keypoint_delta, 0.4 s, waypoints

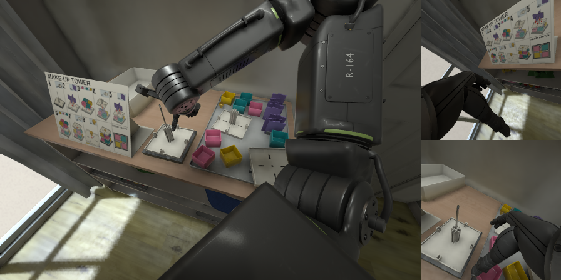R -96 299 356, -30 95 10, 31 -1 95, 81, tips 12 -11 103, 20 88 105, 5 89 106, -8 33 55, -18 32 50. L -485 280 115, 0 100 0, 61 0 -79, 81, tips 13 10 103, 18 -89 104, 3 -90 105, -11 -90 102, -24 -88 86. Base. Head -38 49. Camera 527, 0 75 66, 100 0 0

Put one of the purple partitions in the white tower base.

R524522545522504513490503471t500516501i500486500m500480500r500500500l500500500 L499500500500501500500501500 B500500500 E500500
